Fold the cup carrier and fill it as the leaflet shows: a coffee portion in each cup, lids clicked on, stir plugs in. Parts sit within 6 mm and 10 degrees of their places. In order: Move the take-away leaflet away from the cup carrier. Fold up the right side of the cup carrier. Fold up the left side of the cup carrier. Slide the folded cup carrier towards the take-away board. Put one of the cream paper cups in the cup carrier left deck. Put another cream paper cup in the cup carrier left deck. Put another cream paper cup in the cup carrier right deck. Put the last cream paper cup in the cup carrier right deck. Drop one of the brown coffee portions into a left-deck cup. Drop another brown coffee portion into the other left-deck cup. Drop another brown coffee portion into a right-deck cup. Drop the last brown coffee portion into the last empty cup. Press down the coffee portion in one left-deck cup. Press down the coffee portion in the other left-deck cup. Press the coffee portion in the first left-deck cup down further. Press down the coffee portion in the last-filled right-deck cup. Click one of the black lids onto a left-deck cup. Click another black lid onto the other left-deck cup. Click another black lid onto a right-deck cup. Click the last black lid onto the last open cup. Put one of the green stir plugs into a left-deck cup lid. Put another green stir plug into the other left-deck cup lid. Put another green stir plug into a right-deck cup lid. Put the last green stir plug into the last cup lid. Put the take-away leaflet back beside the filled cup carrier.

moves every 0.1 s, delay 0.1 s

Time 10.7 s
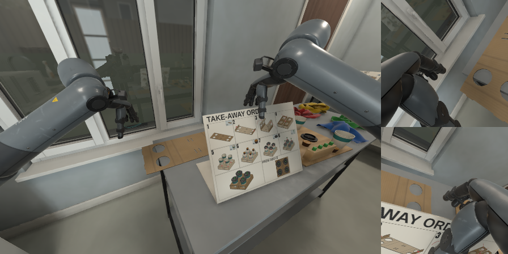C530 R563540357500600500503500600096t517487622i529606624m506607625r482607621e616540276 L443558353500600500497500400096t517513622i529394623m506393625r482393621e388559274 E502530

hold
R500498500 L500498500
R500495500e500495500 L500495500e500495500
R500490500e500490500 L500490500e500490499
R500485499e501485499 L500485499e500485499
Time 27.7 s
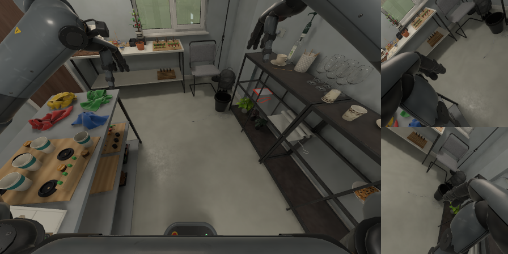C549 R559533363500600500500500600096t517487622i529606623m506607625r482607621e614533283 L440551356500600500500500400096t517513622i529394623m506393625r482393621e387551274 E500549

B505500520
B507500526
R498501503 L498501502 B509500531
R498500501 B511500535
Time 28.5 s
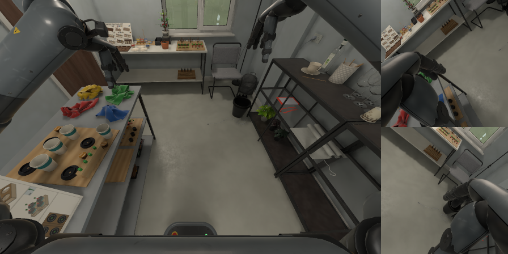C549 R559532363499600500500500600096t517487622i529606623m506607625r482607621e614533284 L440550356500600500500500400096t517513622i529394623m506393625r482393621e386551275 E500549

L498500501 B519501561
R498500501 B520501565
B521501568
B522501572
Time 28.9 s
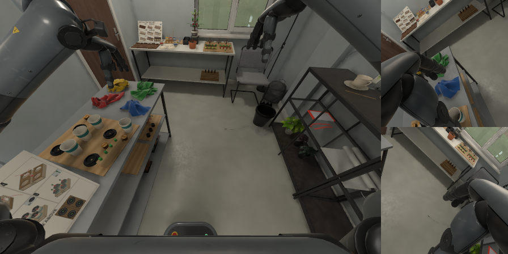C549 R558532363499600500500500600096t517487622i529606623m506607625r482607621e614533283 L439550355500600500500500400096t517513622i529394623m506393625r482393621e386551275 E500549

B524502575
B525502578
L499501500 B525502580
B525502581
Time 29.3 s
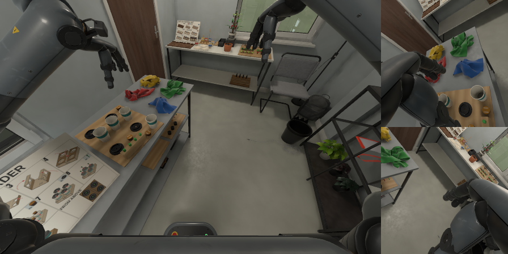C549 R558532363499600500500500600096t517487622i529606623m506607625r482607621e614533284 L439550356500600500500500400096t517513622i529394623m506393625r482393621e386551275 E500549

B526502582
R499499499 B526502583
B526502584
B526502584
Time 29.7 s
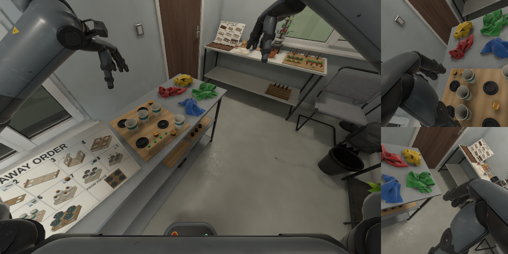C549 R558532363499600500500500600096t517487622i529606623m506607625r482607621e614533284 L439550355500600500500500400096t517513622i529394623m506393625r482393621e386551275 E500549

B526502583
B526502582
B526502581
B525502579
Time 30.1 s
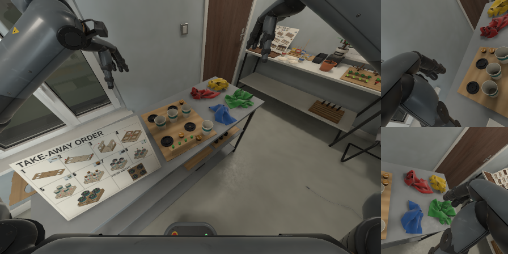C549 R558532363500600500500500600096t517487622i529606623m506607625r482607621e614533284 L439550355500600500500500400096t517513622i529394623m506393625r482393621e386551274 E500549

B524502576
B523502573
B522502570
B521502567
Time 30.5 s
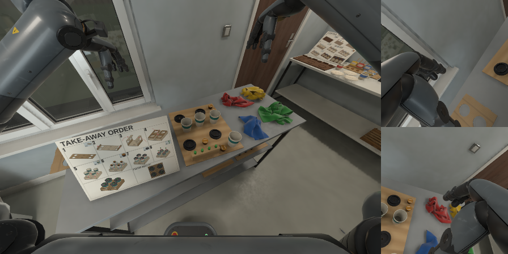C549 R558532363500600500500500600096t517487622i529606623m506607625r482607621e614533284 L439550355500600500500500400096t517513622i529394623m506393625r482393621e387551274 E500549

B520502563
B519502559
B517502554
R501500499 B516502549
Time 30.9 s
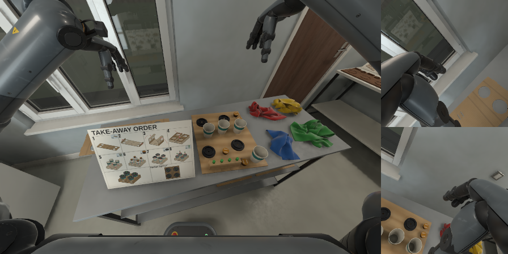C549 R558532363500600500500500600096t517487622i529606623m506607625r482607621e614533284 L439550355500600500500500400096t517513622i529394623m506393625r482393621e387551274 E500549

L501499499 B514501543
R501499498 B512501538
B510501533
L501499499 B509501530
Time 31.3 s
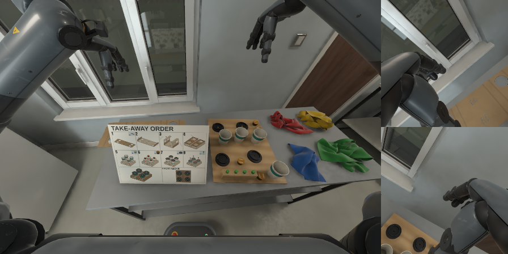C549 R559532363500600500500500600096t517487622i529606623m506607625r482607621e613533285 L440550355500600500500500400096t517513622i529394623m506393625r482393621e386551274 E500549

B507501523
B505501517
R502500499 L502500500 B503501511
hold
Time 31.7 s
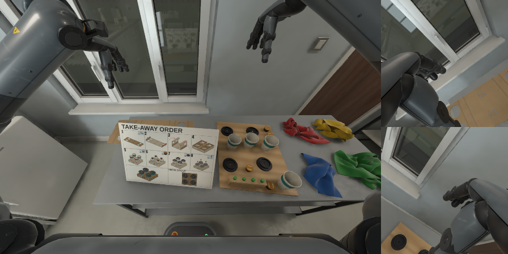C549 R559532363500600500500500600096t517487622i529606623m506607625r482607621e615533283 L440550355500600500500500400096t517513622i529394623m506393625r482393621e387551275 E500549

hold
hold
hold
L499500500
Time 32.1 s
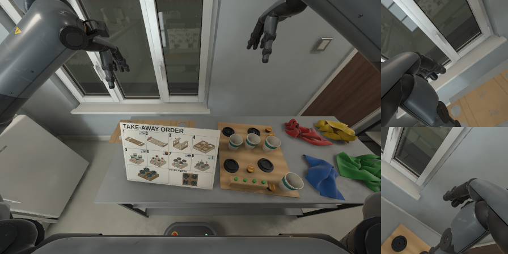C549 R559532363500600500500500600096t517487622i529606623m506607625r482607621e614533283 L440550356500600500500500400096t517513622i529394623m506393625r482393621e387552275 E500549

hold
hold
hold
B500500500
Rm500495500r500499500
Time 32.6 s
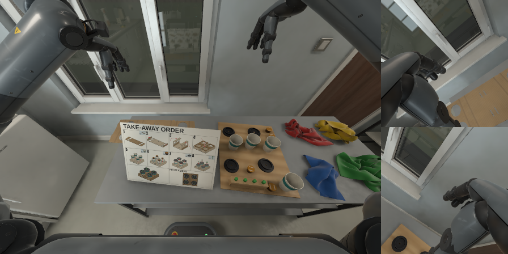C549 R559532363500600500500500600096t517487622i529606623m506607625r482607621e614533283 L440550356500600500500500400096t517513622i529394623m506393625r482393621e387551275 E500549

Rm500471496r502482501
Rm500447478r504452490
Ri500499500m500448461r505439462
Rm500470457r503458451
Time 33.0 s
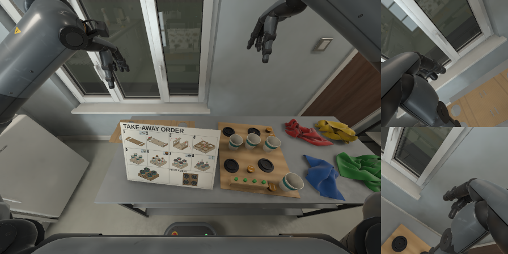C549 R559532363500600500500500600076t517487622i529605624m506554603r486556608e614533283 L440550356500600500500500400096t517513622i529394623m506393625r482393621e387551275 E500549

Rm500490473r501484463
Rm500499490r500497481
Rm500499497r500500492
R500501500t500502501i499494502r500500496 L501501499t500498501i500502501m500502500r500502500
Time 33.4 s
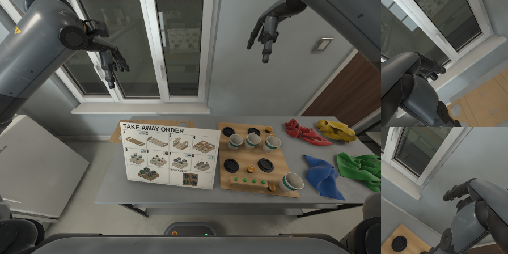C549 R559532363500600500500500600071t517487622i529605624m506545576r487540569e614533283 L440550356500600500500500400096t517513622i529394623m506393625r482393621e387551275 E500549

R498513503500501500500t500507502i499487502 L510507496498501500500t500493502i499507501m500508500r501508500
R495527506t500511502i499485499 L521514492495501500500t500489501i499511501m500512500r501512500
R493540509500502500500t500511501i499489497 L531522489492502501500t500489501i499512500m500512500r501512500
R492549511500503500500t500511498i499491490 L538527487491503501500t500488500i499511500m500512500r501512500
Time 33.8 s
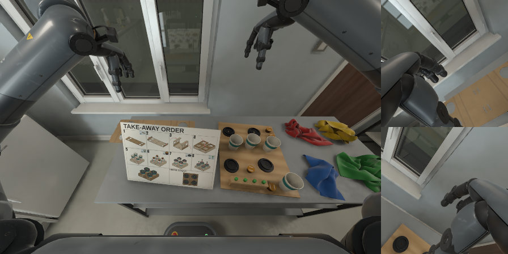C549 R557543365500600500502500600051t517498624i527588624m506544575r487540567e615537284 L448556352500600493498493400080t517502624i528406625m506405625r483405621e389553279 E500549

R490552512500503500500t500510493i499489486 L541528486491503500500t500489500i499512500m500512500r501512500e512504515
R490552511500503500500t500511487i500493490 L540528485491502500500t500489500i499512500m500512500r501512500e512497515
R489551510500503500500t500510486i500497494 L539528484490502500500t500488500i499512500m500512500r501512500e513499516
R489552510500503500500t500505497i500499499 L539529484490503500500t500490500i500505500m500505500r500505500e515497517
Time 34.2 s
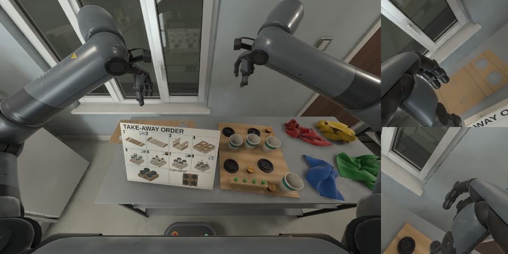C549 R552566370500600500507500600031t517513612i527578610m506544575r487540567e614546285 L466569345498598479494479402051t517488624i526421625m506420625r484420621e395554286 E500549

R491552511500503500500t500507502i499491496m500500497r500500498 L539529485491503500500t500498500i500504500m500505500r500504500e515499516
R491552512501503500500t500501499i500501500m500500499r500500499 L537529486492502500500t500498500r500502500
R490551511501503500500t501506495i500496498m500500499r500500499 L526528490494502500500m500501500
R490551511500503500500t500498496i500504501m500500502r500500501 L513525495497501500500t500491498i500506499m500502499
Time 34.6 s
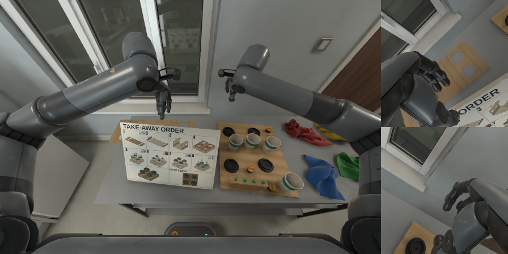C549 R549586375500600500511500599025t517517611i527575609m506544574r487540566e612553287 L480580339497595468491468406043t517484624i526425625m506424625r485424621e400555291 E500549

R489551511500503500500t500498497m500500501e489520506 L504515497t499500500i500501500m500501500
R489551511501503500500 L500505498t499500500i500499500
R490551510501503500500
R492550510501503500500
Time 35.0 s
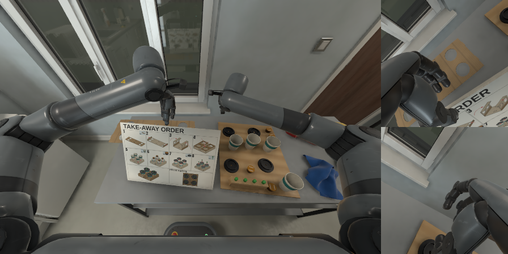C549 R544609380500600499515500599028t518516607i527577609m506544575r487540567e607563290 L482586338497594466491466406039t516481623i526426625m506425625r485424621e403558292 E500549

R495542507
R497531503
R499517501
hold
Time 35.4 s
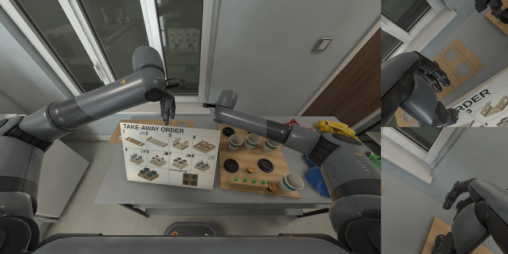C549 R542626383500600500517500598028t518516607i527577609m506544575r487540567e601572291 L482586338497594466491466406040t516481623i526425625m506425625r485424621e402558292 E500549

hold
hold
R500500500 L500506497499500500500t500498500i500502500m500502500r500502500
L500513494t500495500i500505500m500505500r500505500
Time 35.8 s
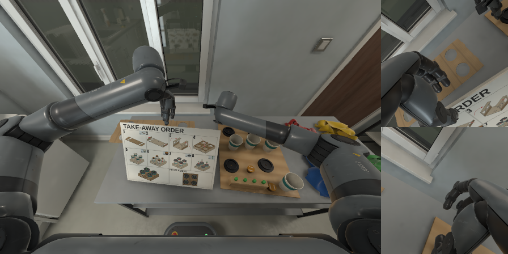C549 R542626383500600500517500598028t518516607i527577609m506544575r487540567e601573291 L482586338497594466491466406040t516481623i526425625m506425625r485424621e402558292 E500549

L499516492m500505500r500505500
L499515491t500496500i500505500m500505500r500505500
L499514492t500496500i500505500m500505500r500505500
L499512493t500496500i500505500m500505500r500505500
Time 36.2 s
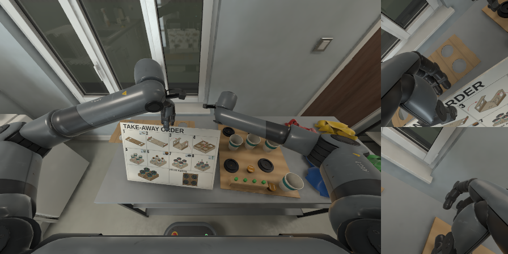C549 R542626383500600500518500598028t518516607i527577609m506544575r487540567e601573291 L482593334497594466491465407027t516476624i525432625m506432625r485431621e400561289 E500549

L499508496t500496500i500505500m500505500r500505500
Lt500496500i500505500m500505500r500505500
Lt500496500i500505500m500505500r500505500
Lt500495500i500505500m500505500r500505500
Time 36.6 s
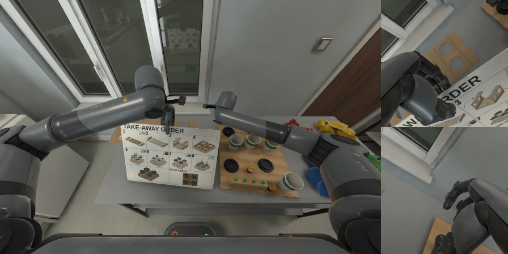C549 R542626383500600500518500598028t518516607i527577609m506544575r487540567e601573291 L481595333497594466491465407016t516471624i525438625m506439625r486438621e399562288 E500549

Lt500495500i500505500m500505500r500505500
Lt500495500i500505500m500505500r500506500
Lt500495500i500505500m500505500r501506500
Lt500495500i499505500m500506500r501506500
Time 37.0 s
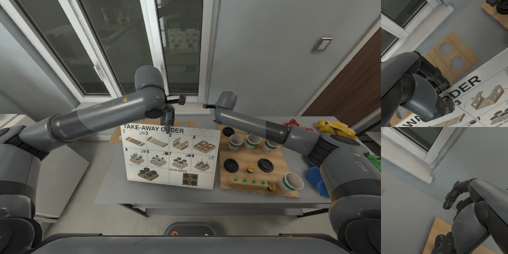C549 R542626383500600500518500598028t518516607i527577609m506544575r487540567e601573291 L481595333497594465491465407004t516465624i524444625m506445625r487444621e399562288 E500549

Lt500495500i500505500r500502500
Lt500498499i500501499m500501499r500502499
Lt501491497i500504498m500502498r500503499
Lt502484494i499508496m500504497r500503499
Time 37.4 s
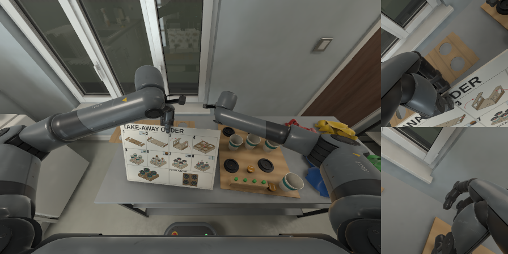C549 R542626383500600500518500598028t518516607i527577609m506544575r487540567e601573291 L481595333497594465491465407000t516464624i524447625m506447625r487446621e399562288 E500549

Lt503480492i499510496m500506497r500504498
hold
L500497500i499510496m500506497
L500489498
L500479496
L499473495
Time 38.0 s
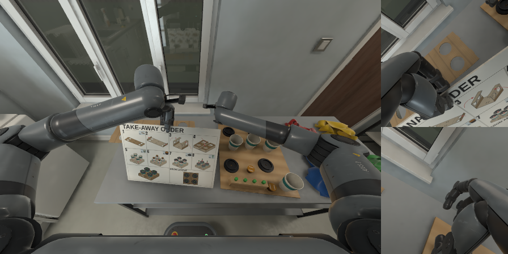C549 R542626383500600500518500598028t518516607i527577609m506544575r487540567e601573291 L481594333497594465491465407000t516461623i524447624m506447625r487447621e399562288 E500549

L496472497
L488476504500498500500
L479482512500497500500r500501500
L471490519500496500500
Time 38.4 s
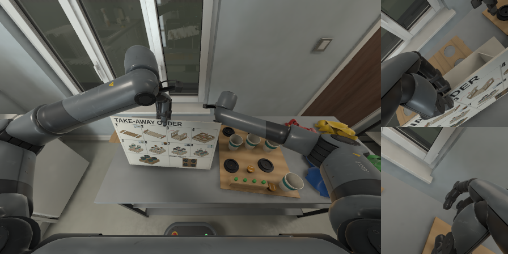C549 R542626383500600500518500598028t518516607i527577609m506544575r487540567e600573291 L478582333498594466492466406000t517462623i524447624m506448624r487448620e397556288 E500549

L467496523499496501500
L466499524499495501500
L466499525500495500500
L466499525501495500500
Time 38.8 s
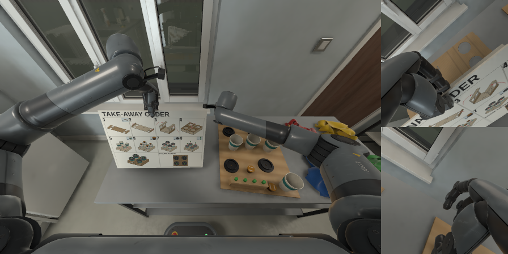C549 R542626383500600500517500598028t518516607i527577609m506544575r487540567e601573291 L465580342499594465498465406000t517462623i524447625m506447624r487448621e394555285 E500549

L466499524501495500500
L466498524500496500500
L466498524500496501500
L467499525500495501500e498495498
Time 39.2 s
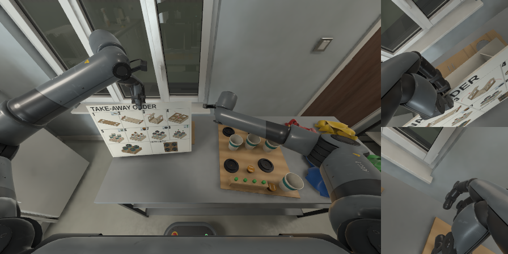C549 R542626383500600500518500598028t518516607i527577609m506544575r487540567e601573291 L448580354502594465505465406000t517462623i524447625m506447624r487448621e392553281 E500549

R498501500e499497502 L467499525500495500500e499494500
R487505500 L466498524501495500500
R473510499500501500500 L466499524501495501500
R461515499 L466499525500496501500
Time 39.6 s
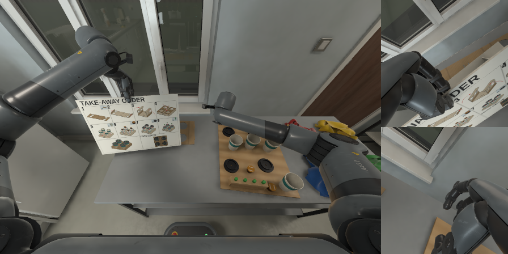C549 R540627383500600500518500598028t518516607i527577609m506544575r487540567e599573292 L435580364505594465511465407000t517462623i524447625m506448624r487448621e391552282 E500549

R454518500 L467499524500496500500
R451520500e462511514 L472499520500496500500
R450519500500500500500e460508513 L479498515501497500500
R451519499e458509510 L489498508501498501500
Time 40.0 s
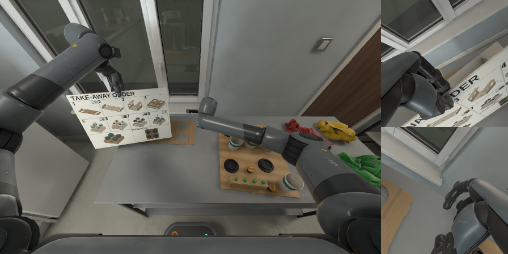C549 R521635382500600500518500598028t518516607i527577609m506544575r487540567e585578298 L422580374507594465517465408000t517462623i524447625m506448624r487448621e394551285 E500549

R451519498e456509506 L497498502
R452519499e453507504
R455520500e453505501
R469522499
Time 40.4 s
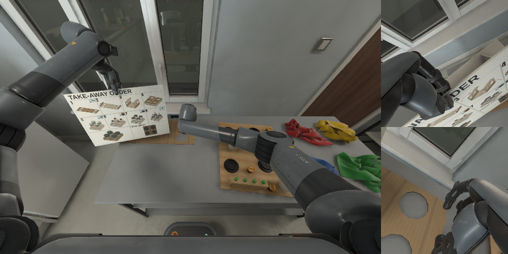C549 R496645383500600499518501598028t518516607i527577609m506544575r487540567e559582301 L418580377507594466519466408000t517462623i524447625m506448624r487448621e395551286 E500549

R484521499
R495513500
hold
hold
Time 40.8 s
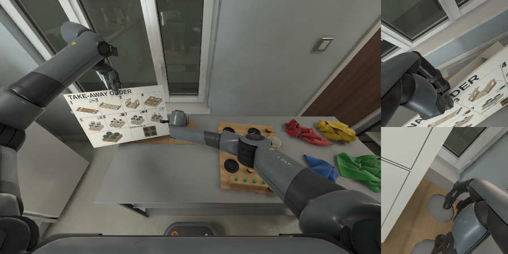C549 R490652382501600499518500598028t518516607i527577609m506544575r487540567e553583300 L418580377507594466519466408000t517462623i524447625m506448624r487448621e395551286 E500549

R501500499
hold
hold
R503507497
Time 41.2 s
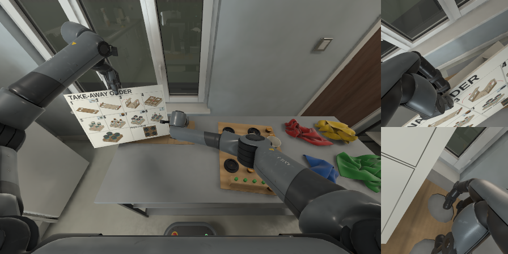C549 R490652382500600500518500598028t518516607i527577609m506544575r487540567e553583300 L418580377506594466519466408000t517462623i524447625m506448624r487448621e395551286 E500549

R506514495500500501500
R505515496
R502512499
R499507499
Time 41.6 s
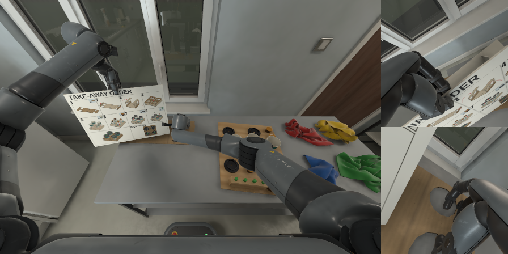C549 R491657381500600500518500598028t518516607i527577609m506544575r487540567e554586299 L418580377506594466519466408000t517462623i524447625m506448624r487448621e395551286 E500549

R500502499
hold
hold
hold
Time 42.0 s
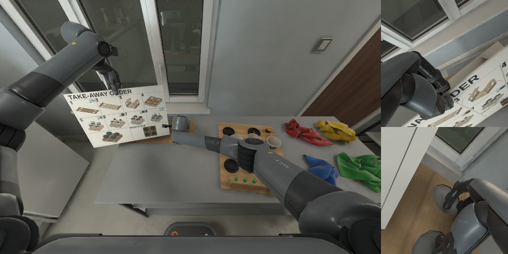C549 R491659381500600500518500598028t518516607i527577609m506544575r487540567e554586298 L418580377507594466519466408000t517462623i524447625m506448624r487448621e395551286 E500549

hold
R500500500
R500501500
R500501499
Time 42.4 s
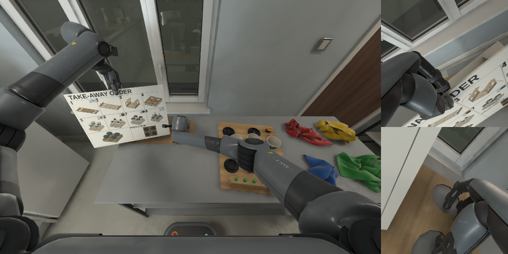C549 R491659381500600500518500598028t518516607i527577609m506544575r487540567e553586298 L418580377506594466519466408000t517462623i524447625m506448624r487448621e395551286 E500549

R500502499
hold
R500502499
hold
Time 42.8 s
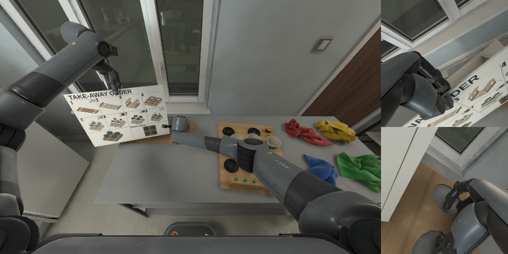C549 R491659381499600500518500598028t518516607i527577609m506544575r487540567e553587298 L418580377506594466519466408000t517462623i524447625m506448624r487448621e395551286 E500549

hold
Rt500505500i500495500
Lt501482493i499512495m500505498
hold
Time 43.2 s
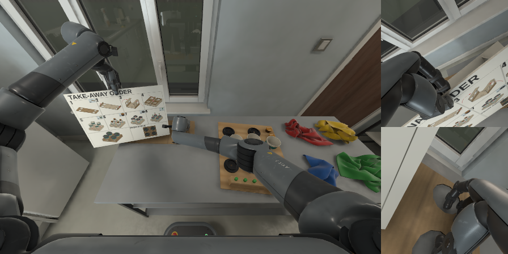C549 R491659381499600500518500598024t518518607i527575609m506544575r487540567e553587298 L418580377506594466519466408000t517462623i524447625m506448624r487448621e395551286 E500549

Rt500503500i500496500
Ri500496500
Ri500496500
Rt500502500i500496501
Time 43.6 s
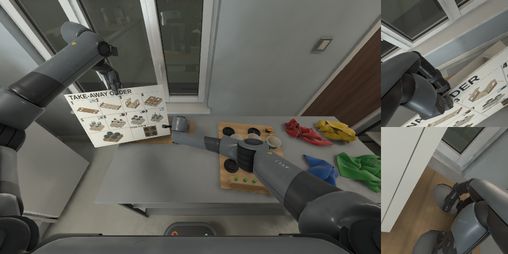C549 R491659381499600500518500598018t518522607i526570608m506544575r487540567e553587298 L418580377506594466519466408000t516462623i524447624m506448624r487448621e395551286 E500549

Rt500503500i500501501
Rt500499500i500500501
R501502500t500505499i500495498m500500499r500500499
Rt501510497i499489496m500500497r500500497
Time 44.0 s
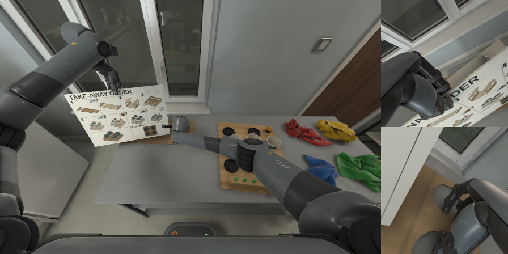C549 R491659381499600500518500598017t518522607i526568609m506544575r487540567e553587298 L418580377506594466519466408000t516462623i524447624m506448624r487448621e395551286 E500549

Rt501515496i499486494
R501501500t501515495m500500497r500500497
Rt502516495i499485493m500500497r500500497
Rm500500497r500500497
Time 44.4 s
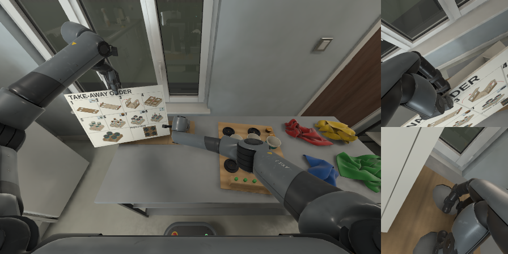C549 R491659381499600500518500598016t517523608i526568609m506544572r487540564e553587298 L418580377506594466519466408000t516462623i524447624m506448624r487448621e395551286 E500549

Rm500500497r500500497
hold
R502501494m500500497r500501497
R505500483500497500500
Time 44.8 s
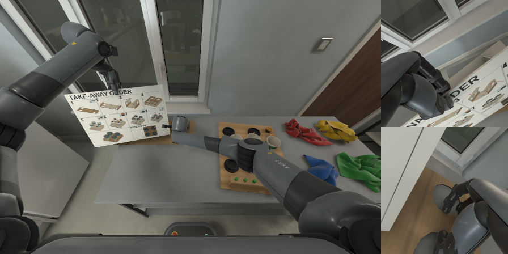C549 R491659381499600500518500598016t516523608i526568609m506544568r487541560e554587298 L418580377506594466519466408000t516462623i524447624m506448624r487448621e395551286 E500549

R508499471500495500500i499484493m500500497r500501498
R510499464500494500500
R510500462500493500500e535506492
R509500461500493500500t504516494m500501499r500501499e533503491 Lt503481493i499511495
